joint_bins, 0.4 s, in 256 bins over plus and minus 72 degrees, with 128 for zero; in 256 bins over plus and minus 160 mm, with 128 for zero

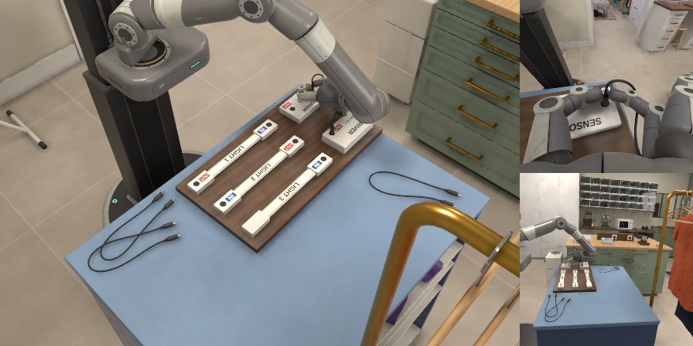R joints -24 62 0 75 -11 127 -110, 417 322 928, -89 21 -41, 23 97 0, 8, tips 0 -18 159, 30 120 161, 0 13 161, -30 124 157. Torso joints 768. Base. Camera 1172 -621 1988, -46 43 -77, 72 70 -3

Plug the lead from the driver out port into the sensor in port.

128 128 128 128 128 128 128 0 128 141 118 128 122 133 128 107 112 128 122 133 128 128 128 128
